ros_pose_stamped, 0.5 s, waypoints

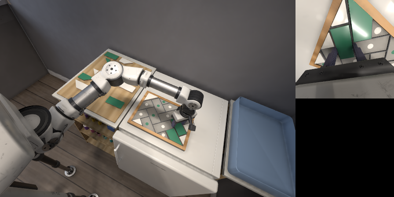R 722 -355 880, 0 0 -100, -87 49 0, 50. Base. Camera 302 -382 1537, 52 31 -80, 65 -75 13
pose: {position: {x: 0.7220, y: -0.3548, z: 0.8796}, orientation: {x: 0.505, y: -0.863, z: 0.000, w: 0.000}}
gripper: {position: 0.0498}
base: {forward: 0.0000, left: 0.0000, turn_left: 0.000}

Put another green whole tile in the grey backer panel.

pose: {position: {x: 0.7220, y: -0.3551, z: 0.8936}, orientation: {x: 0.505, y: -0.863, z: -0.003, w: 0.003}}
gripper: {position: 0.0554}
base: {forward: -0.0006, left: -0.0002, turn_left: 0.000}
